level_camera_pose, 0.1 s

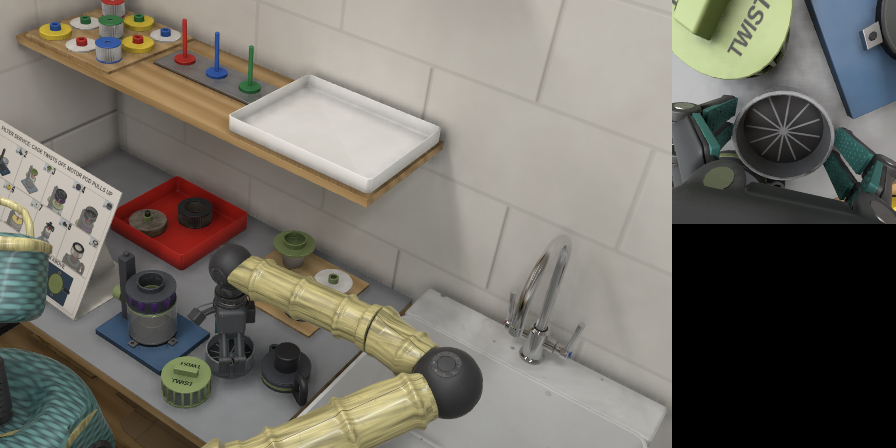R -102 1236 1234, 0 100 -1, -18 1 98, 112. Base. Camera 1261, 6 58 81, 100 -10 0
R475809558500600499482501598112 B500500500

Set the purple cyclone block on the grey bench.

R474804559500600499483501599112
